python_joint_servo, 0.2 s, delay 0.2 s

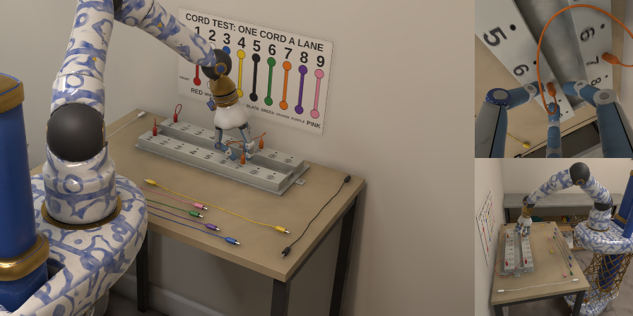R joints -33 53 -53 105 50 35 13, 557 -111 67, 16 -25 -96, 52 -80 30, 31, tips 0 -25 147, 20 11 147, -20 12 147. Torso joints 528. Base. Camera -867 -802 940, 78 39 -49, 47 -88 5
arm.servo_j([-0.568, 0.933, -0.928, 1.835, 0.874, 0.607, 0.230])
arm.gripper.move(0.031)
arm.move_thumb(0.000, -0.025, 0.147)
arm.move_index(0.020, 0.011, 0.147)
arm.move_middle(-0.020, 0.012, 0.147)
torso.move(0.528)
base.move(0.000, 0.000, 0.000)

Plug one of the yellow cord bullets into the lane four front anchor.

arm.servo_j([-0.692, 0.837, -1.050, 1.901, 0.823, 0.794, 0.388])
arm.gripper.move(0.024)
arm.move_thumb(0.000, -0.021, 0.146)
arm.move_index(0.018, 0.011, 0.146)
arm.move_middle(-0.018, 0.010, 0.146)
